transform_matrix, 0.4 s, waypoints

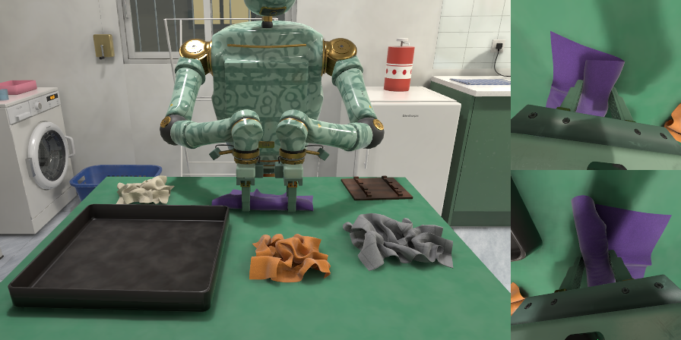R 496 -38 17, -1 -1 -100, -100 -7 1, 46. L 490 84 17, -1 0 -100, 100 6 -1, 46. Base. Camera 1461 57 479, -93 -7 -36, -7 100 -1
right matrix: 0.066 -0.998 -0.008 0.496 -0.998 -0.065 -0.013 -0.038 0.013 0.009 -1.000 0.017; gripper: 0.046
left matrix: -0.057 0.998 -0.005 0.490 0.998 0.057 -0.001 0.084 -0.001 -0.005 -1.000 0.017; gripper: 0.046
base: 0.000 0.000 0.000

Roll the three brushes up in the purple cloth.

right matrix: 0.066 -0.998 -0.008 0.495 -0.998 -0.066 -0.013 -0.038 0.013 0.008 -1.000 0.017; gripper: 0.042
left matrix: -0.057 0.998 -0.005 0.491 0.998 0.057 -0.001 0.084 0.000 -0.005 -1.000 0.017; gripper: 0.042
